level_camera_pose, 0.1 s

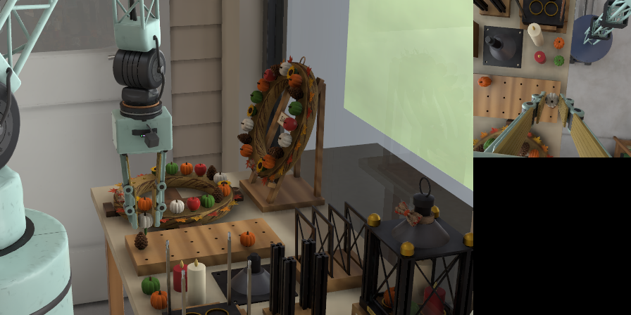R -200 730 1606, 0 100 0, -97 0 -26, 35. Base. Camera 858, 0 35 94, 100 -1 0
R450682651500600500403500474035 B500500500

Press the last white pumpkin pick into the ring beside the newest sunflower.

R449679663500600499401500486025
